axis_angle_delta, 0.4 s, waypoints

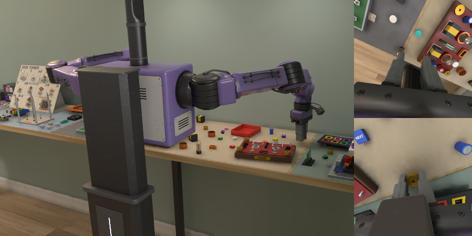R 604 -403 34, 0 0 -100, 98 -21 0, 22. L 385 289 182, 0 0 -100, 32 -95 0, 32. Base. Camera -993 -823 600, 80 53 -28, 53 -84 -5

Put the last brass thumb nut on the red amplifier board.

right position: -5.5 0.7 6.0; rotation: 0.00 0.00 1.00 35.5; gripper: 0.0
left position: -0.1 0.0 0.0
base: 0.0 0.0 0.0
